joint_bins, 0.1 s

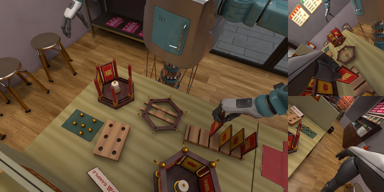R joints 19 104 -24 133 63 -47 53, 400 -380 1035, 0 0 -100, 100 0 0, 96, tips 15 -12 123, 24 105 124, 6 106 125. L joints 84 95 -88 106 123 -64 -68, 358 418 1001, 0 0 -100, -37 93 0, 2, tips 15 -39 125, 24 -54 126, 7 -56 126. Torso joints 342. Base. Camera 762 377 1500, -47 -38 -80, -66 75 3

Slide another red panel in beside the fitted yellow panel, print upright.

128 128 128 128 128 128 128 255 128 128 128 128 128 128 128 128 128 129 128 132 137 121 133 148 0 128 128 128 128 128 128 128 128 128 128 128 128 128
